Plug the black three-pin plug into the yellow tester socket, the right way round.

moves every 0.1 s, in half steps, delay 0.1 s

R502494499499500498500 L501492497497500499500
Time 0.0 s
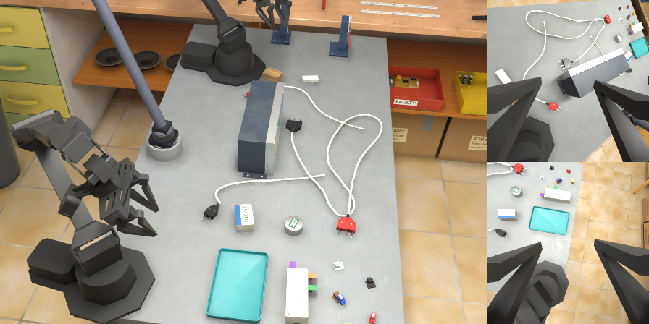C545 R455703415554584496506491401066 L523715610522584450441470425066

L503496497499496503500
L504498494499490509500
L507502491501480517500
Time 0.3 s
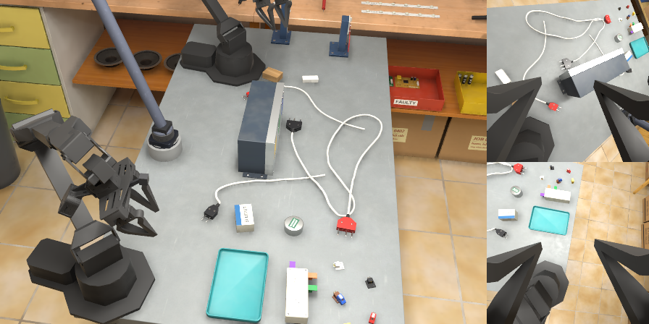C545 R455703415554584496506491401066 L523715610522584450441470425066

L509504485503474523500
L513504479503470527500
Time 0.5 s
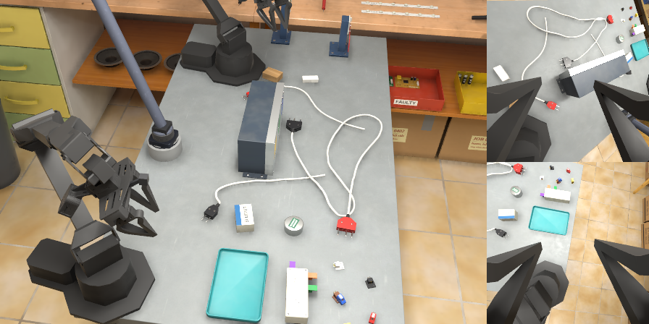C545 R455703415554584496506491401066 L523716609521585451447468422066

L517504478504468529500
L518502477502466530500
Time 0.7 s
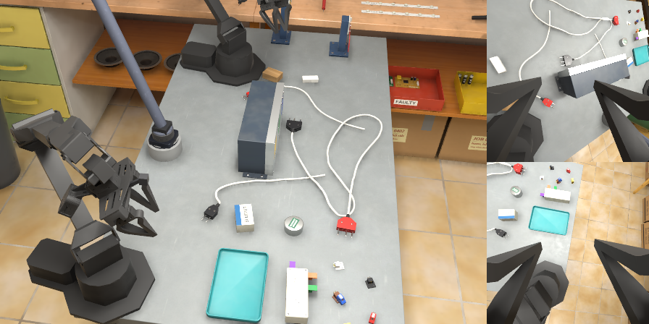C545 R455703415554584496506491401066 L524717608518587454456465417066

L518502477500464530500
L520502474501464532500
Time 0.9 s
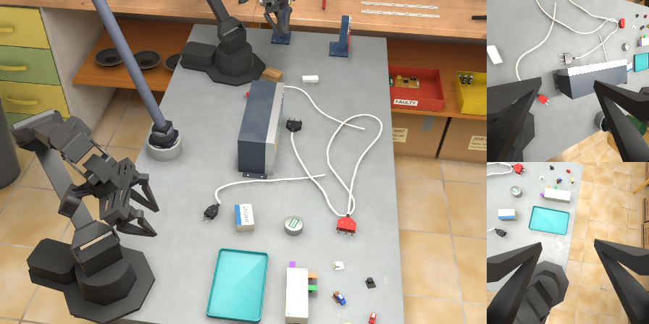C545 R455703415554584496506491401066 L525718607514589457468463413066

L521502474501464532500
L521504474501464532500
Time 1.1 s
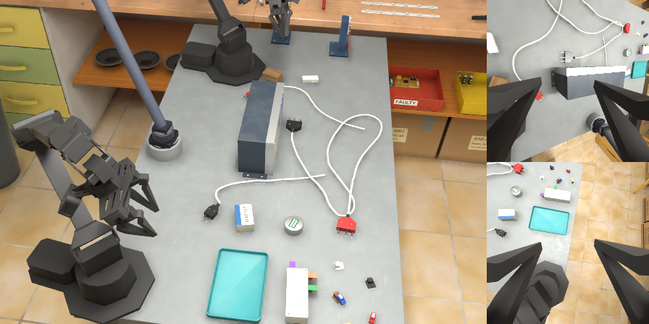C545 R455703415554584496506491401066 L526719605510591459481461410066

L518504477500464530500
L518504475502466530500
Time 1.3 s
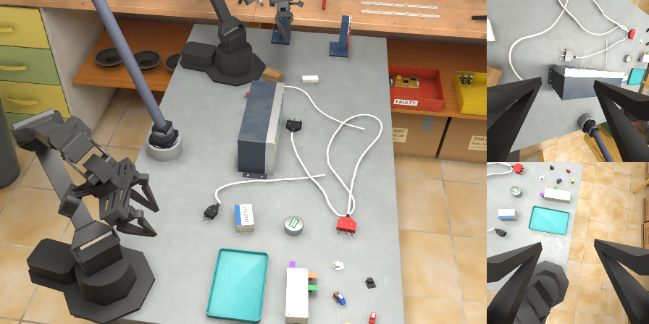C545 R455703415554584496506491401066 L528721603506592461494461408066

L518502475502466532500
L518502475501466532500
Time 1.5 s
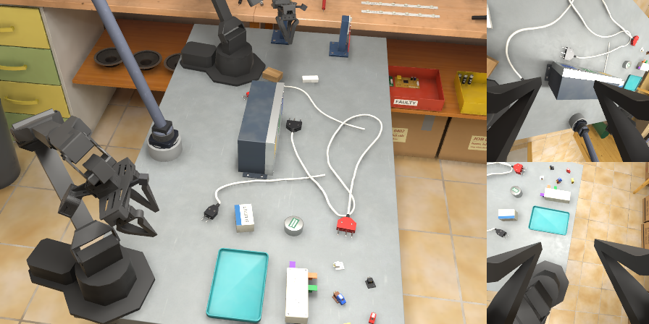C545 R455703415554584496506491401066 L528721602502592462504462408066

L518504477501464532500
L520506476500464530500
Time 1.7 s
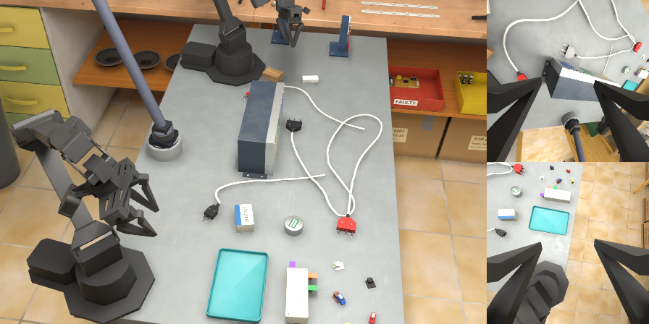C545 R455703415554584496506491401066 L529722600497593464516465408066

L520508476500464530500
L520512476500464530500
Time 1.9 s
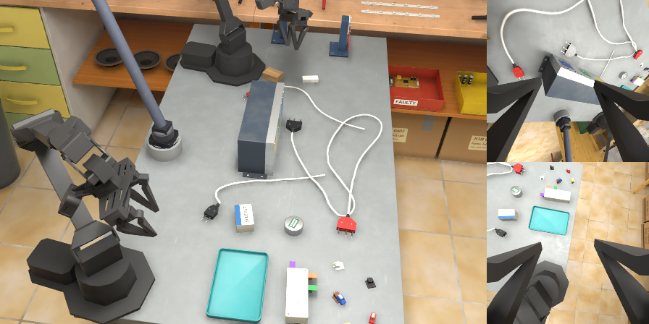C545 R455703415554584496506491401066 L531724598491593464532469411066

L522514475501464532493
L522518475501464532500
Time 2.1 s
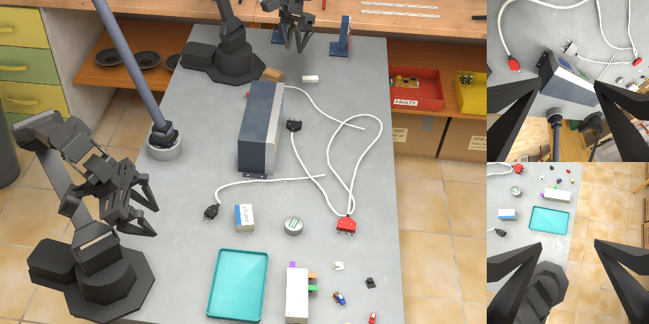C545 R455703415554584496506491401066 L532725597487592464541472413066

L523522473500464530488
L522530475500464530500
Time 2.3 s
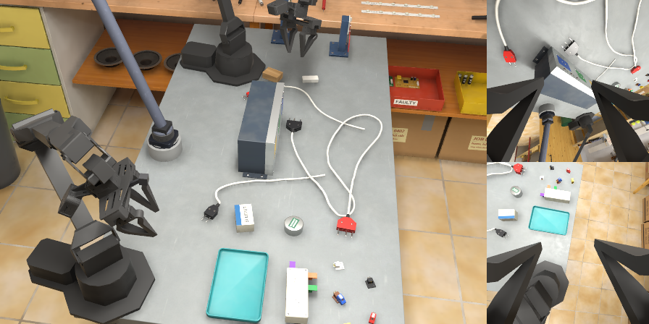C545 R455703415554584496506491401066 L534728595481591464555479419059

L520538476501464532493
L522544480501464532500
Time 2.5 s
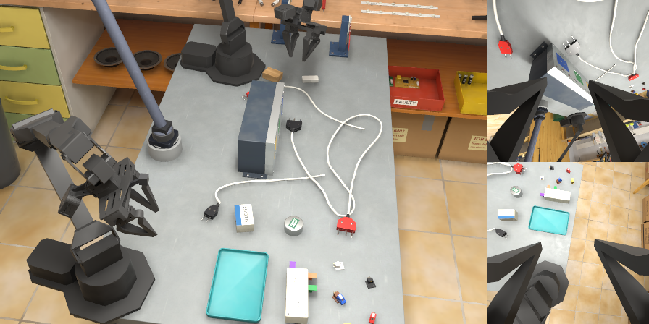C545 R455703415554584496506491401066 L535731593477590462564485425052

L521550483503462533493
L521554483503462533500
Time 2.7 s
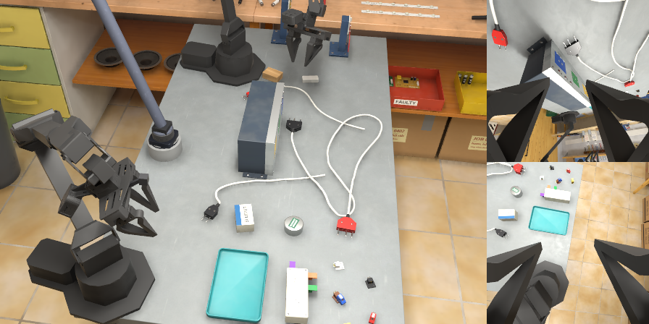C545 R455703415554584496506491401066 L536733592474588461570490430045

L521554483503462533492
L521556483501464532500
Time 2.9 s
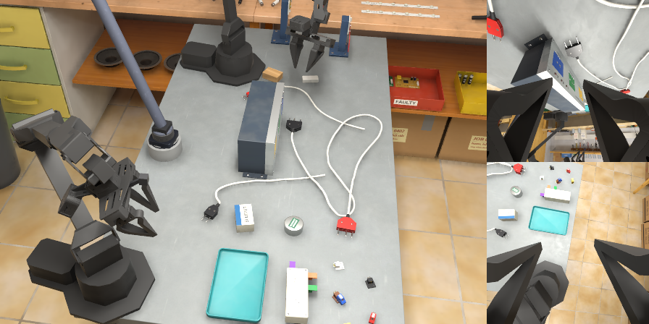C545 R455703415554584496506491401066 L538739590468586459580501440039

L523554482501462532493
L522558480501462532500
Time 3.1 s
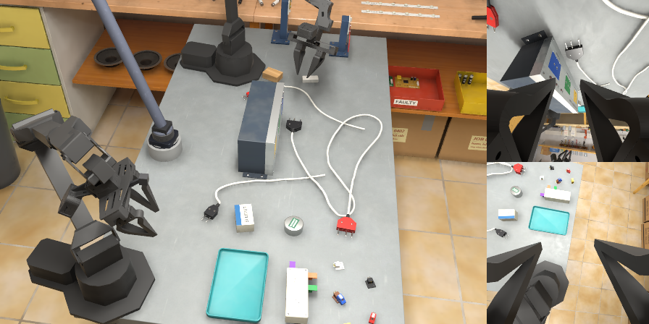C545 R455703415554584496506491401066 L540743589465583457585509448031

L521562478501462534493
L513570475502468530500
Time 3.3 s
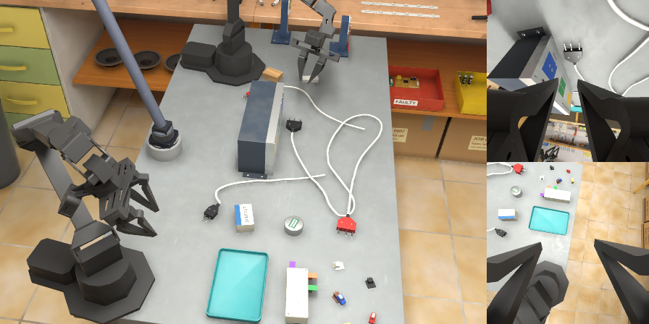C545 R455703415554584496506491401066 L541747588463581455588515455024

L506574474500476522500
L497572473499486513500
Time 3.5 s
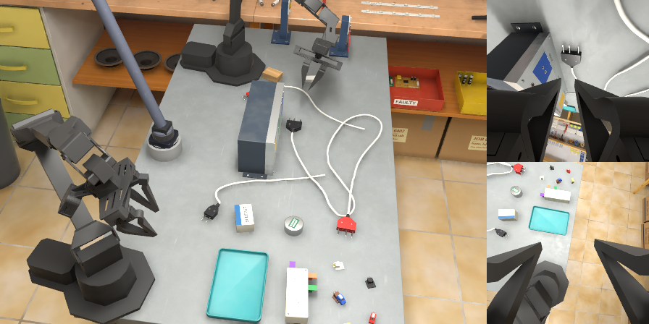C545 R455703415554584496506491401066 L543754586459577451590526466017

L490564476
L490546481
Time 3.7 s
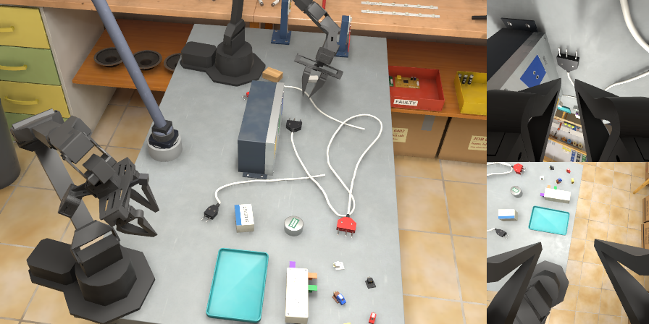C545 R455703415554584496506491401066 L543760584458575449591531471017

L492526486
hold
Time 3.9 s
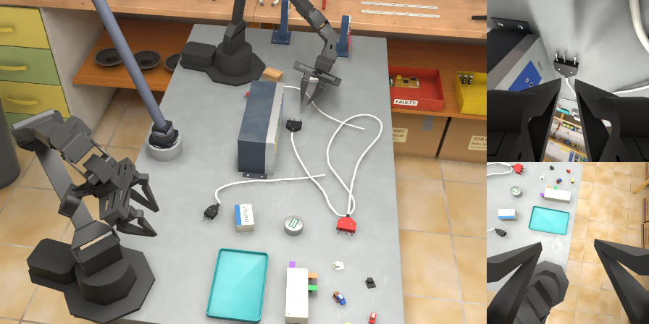C545 R455703415554584496506491401066 L542765583458575449590532471017

hold
hold
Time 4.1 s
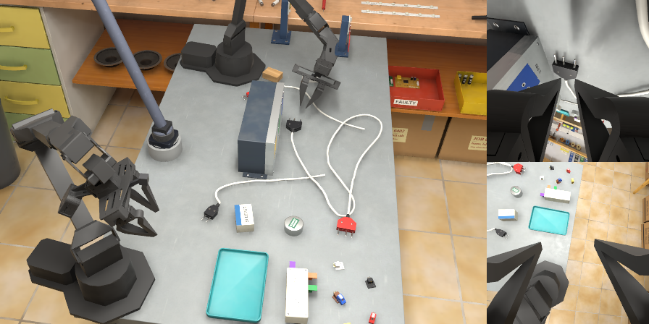C545 R455703415554584496506491401066 L541766582457575449590532472017

hold
L497506493
L495516487498502501500
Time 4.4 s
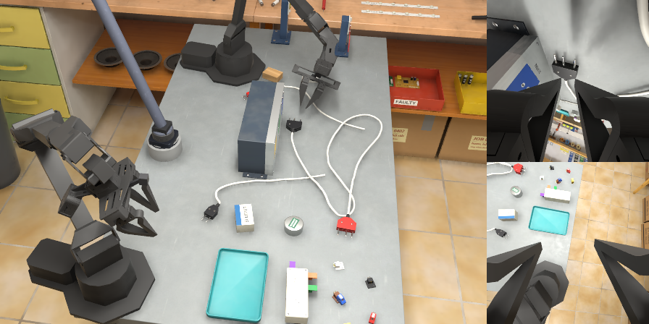C545 R455703415554584496506491401066 L541767582458575449590532472017

L492530482496504502500
L489538479497506503500
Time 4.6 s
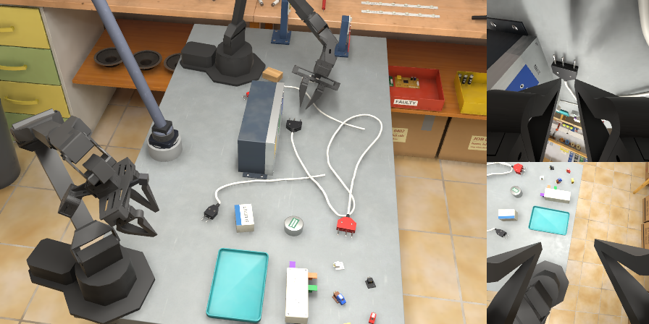C545 R455703415554584496506491401066 L541768582457575449590532472017

L490542481
L490542482
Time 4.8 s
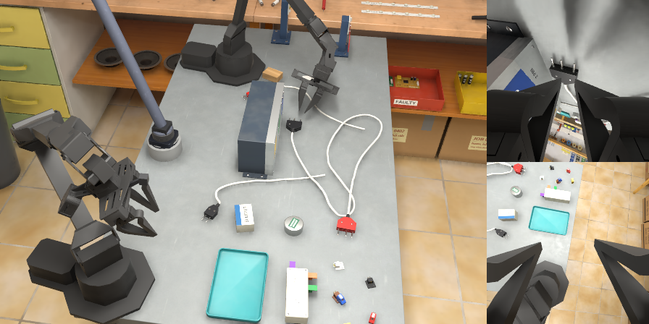C545 R455703415554584496506491401066 L540770581456574449590532470017

L496534486498502501500
L498526490
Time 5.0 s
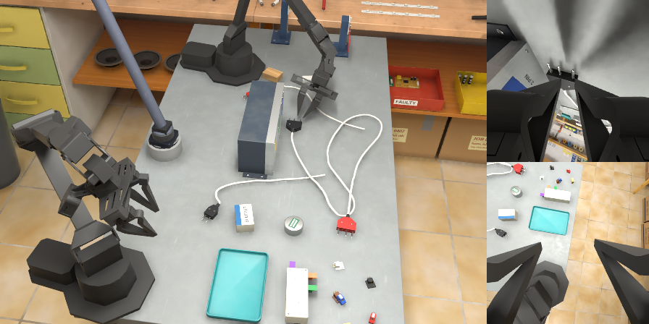C545 R455703415554584496506491401066 L539774579455574450589533469017

L501514493
hold
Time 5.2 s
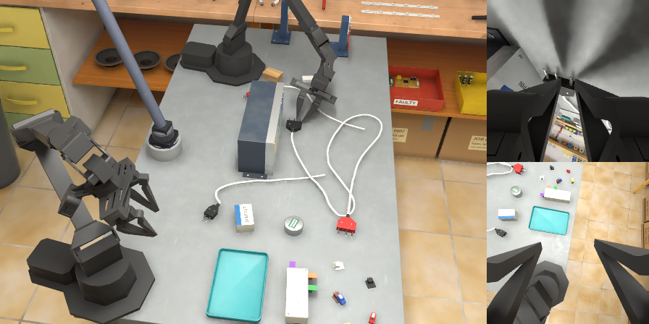C545 R455703415554584496506491401066 L539777579454573450589534468017

L501504493
hold
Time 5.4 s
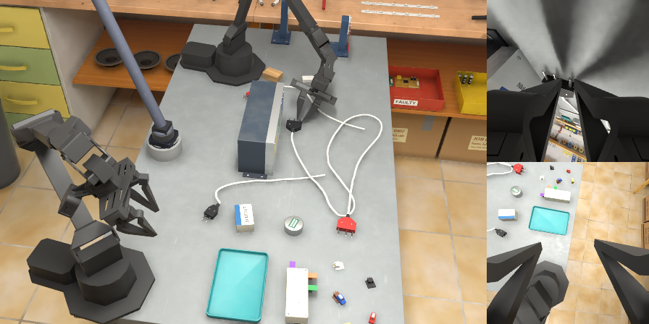C545 R455703415554584496506491401066 L539777579454573449589534469016

hold
L504506494499500498495
hold
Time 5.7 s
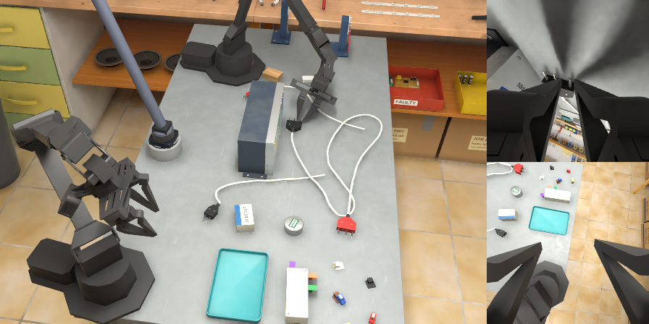C545 R455703415554584496506491401066 L539777579454573449589534469016

hold
L500504496499502498490
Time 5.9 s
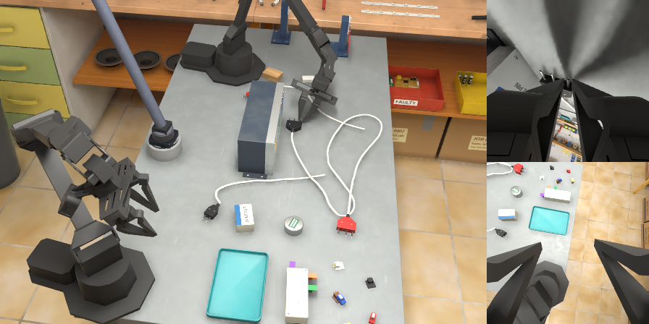C545 R455703415554584496506491401066 L540778578455573449589534469010

hold
hold
